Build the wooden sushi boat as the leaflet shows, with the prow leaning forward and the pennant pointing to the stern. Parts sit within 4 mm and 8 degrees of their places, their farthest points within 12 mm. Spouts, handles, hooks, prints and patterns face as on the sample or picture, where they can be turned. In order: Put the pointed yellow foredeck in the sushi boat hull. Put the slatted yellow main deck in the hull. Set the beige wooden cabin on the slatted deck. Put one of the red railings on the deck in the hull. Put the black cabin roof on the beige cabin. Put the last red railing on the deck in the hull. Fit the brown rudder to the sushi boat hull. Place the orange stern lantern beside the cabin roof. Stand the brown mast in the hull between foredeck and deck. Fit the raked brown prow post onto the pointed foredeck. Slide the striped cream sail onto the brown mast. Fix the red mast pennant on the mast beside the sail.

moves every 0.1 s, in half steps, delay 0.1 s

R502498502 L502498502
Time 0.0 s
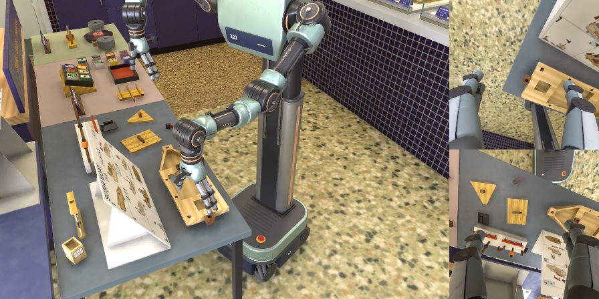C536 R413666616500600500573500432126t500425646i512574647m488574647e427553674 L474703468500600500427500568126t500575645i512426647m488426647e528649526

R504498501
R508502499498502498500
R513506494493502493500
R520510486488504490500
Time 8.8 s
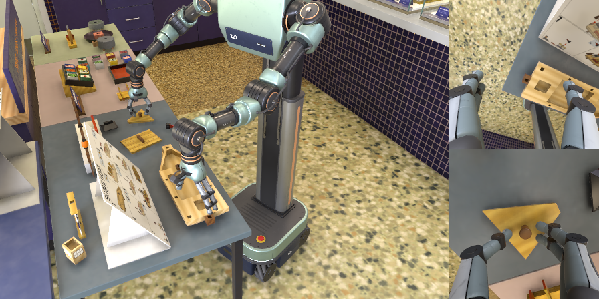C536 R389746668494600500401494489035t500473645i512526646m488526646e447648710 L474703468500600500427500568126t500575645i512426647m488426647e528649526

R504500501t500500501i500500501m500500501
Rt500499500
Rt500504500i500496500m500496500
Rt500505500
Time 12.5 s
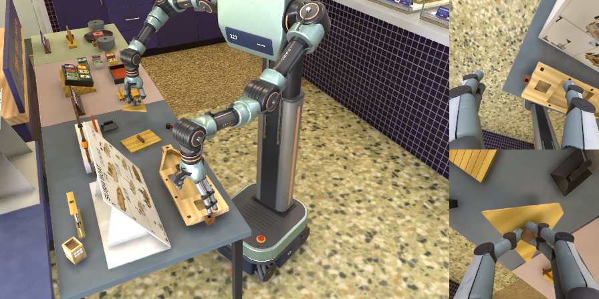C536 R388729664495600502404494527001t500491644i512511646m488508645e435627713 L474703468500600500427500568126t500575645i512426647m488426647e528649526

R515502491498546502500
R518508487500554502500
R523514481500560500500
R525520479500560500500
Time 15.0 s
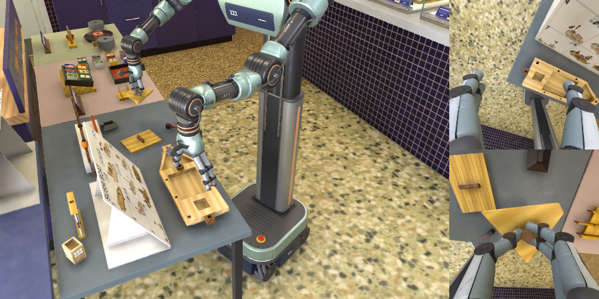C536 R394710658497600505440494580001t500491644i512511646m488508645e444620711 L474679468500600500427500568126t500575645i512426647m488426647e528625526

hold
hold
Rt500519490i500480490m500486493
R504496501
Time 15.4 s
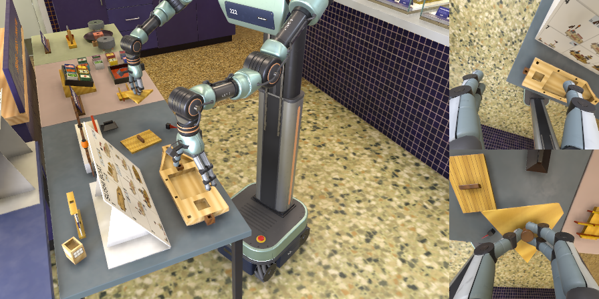C536 R394711658497600505440494580001t500491644i512511646m488508645e444620711 L473679468500600500427500568126t500575645i512426647m488426647e528625526

B503505502
B509515505
B516527509
B523538512
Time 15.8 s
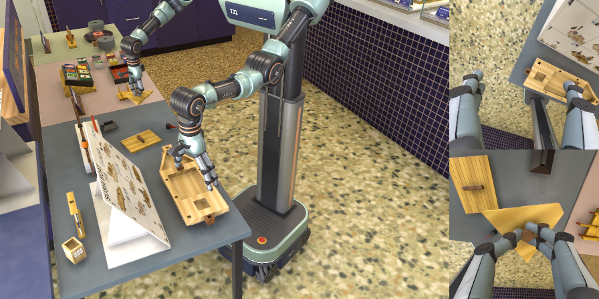C536 R395711652497600504439495579001t500491644i512510646m488508645e445621703 L477678463501600499426501568126t500575645i512426647m488426647e531625520

B528546515
B531552518
B533557520
B533557519
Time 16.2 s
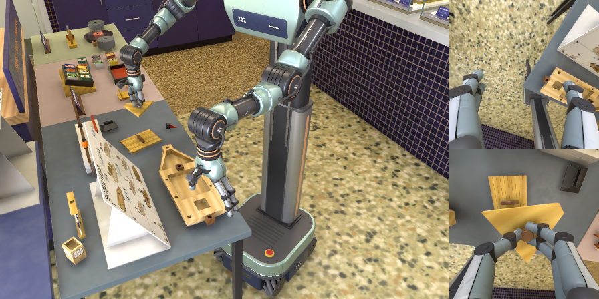C536 R401711619496600505436494576001t500491644i512510646m488508645e448621675 L493679434500600500423500564126t500575645i512426647m488426647e544624496

B532554518
B529548516
B525542514
B520534511
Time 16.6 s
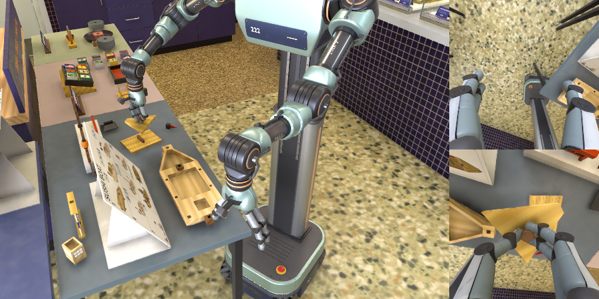C536 R409710589496600505432494573001t500491644i512510646m488508645e453620647 L509679409500600500420500560126t500575645i512426647m488426647e557625473

B513522508
B507511504
hold
hold
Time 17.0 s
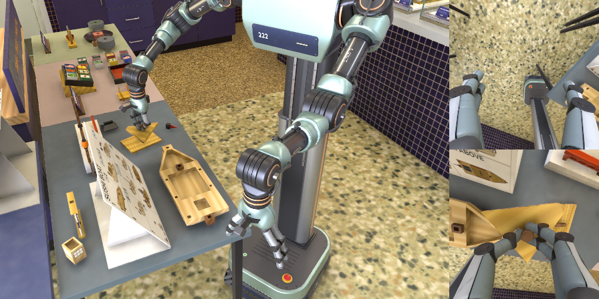C536 R412710580496600505431493572001t500491644i512510646m488508645e454620639 L515679401500600501419500559126t500575645i512426647m488426647e561625467

hold
hold
hold
hold
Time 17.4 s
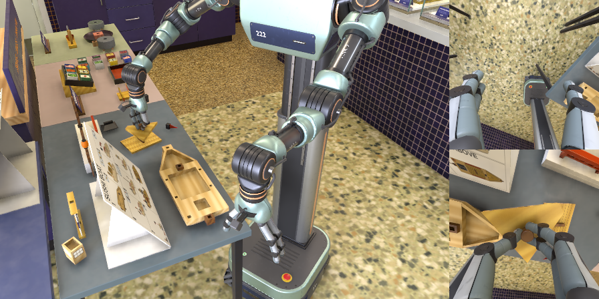C536 R411711582496600504431494572001t500491644i512510646m488508645e455621640 L513679403500600500419500559126t500575645i512426647m488426647e561625467

hold
L503496504
hold
hold
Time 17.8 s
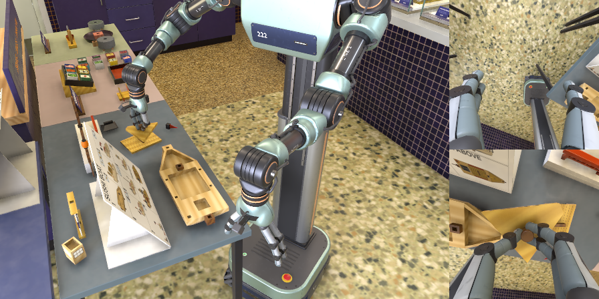C536 R412711581496600505431494572001t500491644i512510646m488508645e455620639 L514679402500600500419500559126t500575645i512426647m488426647e561625467

R507500497500504500500
R517502491500510500500
R531508482500518500500
R543514478500526502500
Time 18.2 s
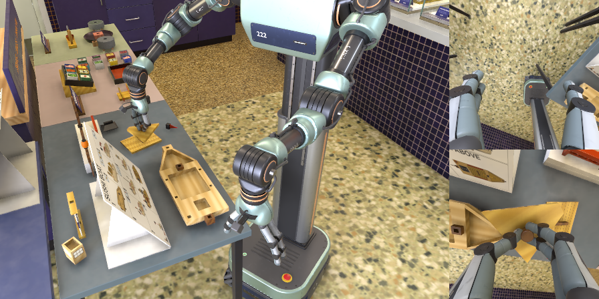C536 R414712579497600505436494577001t500491644i512510646m488508645e457624639 L514679402500600500419500559126t500575645i512426647m488426647e561625467

R559522469498536502500
R570526462498542502500
R577532457498542500500
R581534454500540500500
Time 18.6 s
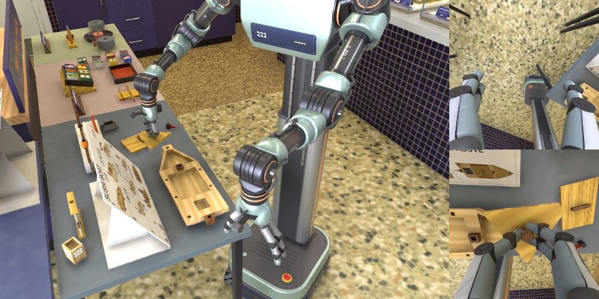C536 R427718572497600505460494591001t500491644i512510646m488508645e468637635 L514679403500600500419500559126t500575645i512426647m488426647e561625467

R579536455500544502500
R570536461500546502500
R555534469500546502500
R539530481500542500500
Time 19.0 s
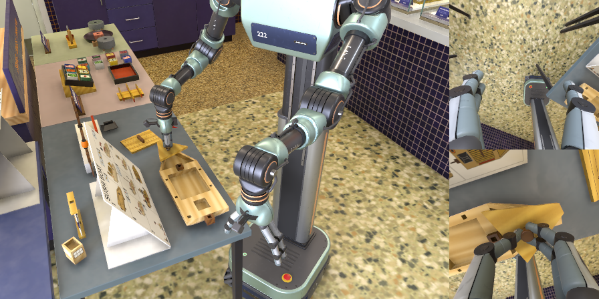C536 R442726563498600506491494599001t500491644i512510646m488508645e485650625 L514679402500600500419500559126t500575645i512426647m488426647e561625467

R521520490498532500500
R509510496498522500500
R502504502500512502500
hold
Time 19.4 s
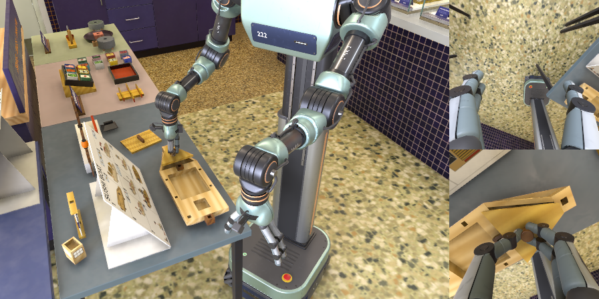C536 R444729562498600506509494599001t500491644i512510646m488508645e488652623 L514679402500600500419500559126t500575645i512426647m488426647e561625467

hold
hold
R502498500
R502502500
R502506500498500498500
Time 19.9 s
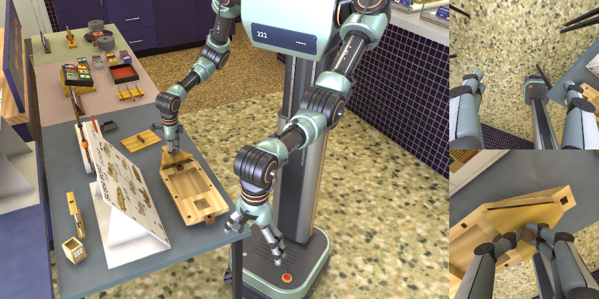C536 R444730562498600506509494599001t500491644i512510646m488508645e488652623 L514679402500600500419500559126t500575645i512426647m488426647e561625467

R502508500
R500508500
R502508500
R502508502
